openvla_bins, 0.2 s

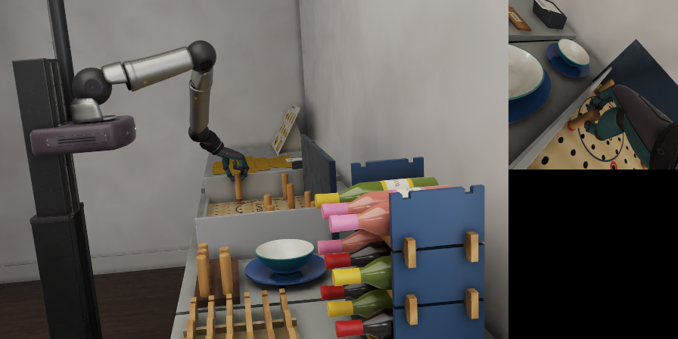R -66 31 2076, 18 96 22, 93 -24 27, 18, tips 15 30 124, 24 63 125, 6 63 126, -10 43 56, -22 42 51. Base. Camera 556, -8 -98 -19

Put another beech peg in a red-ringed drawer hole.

130 130 127 128 128 128 8 128 128 128 128 128 128 128 128 128 128 128 128 128 128 128 128 128 128
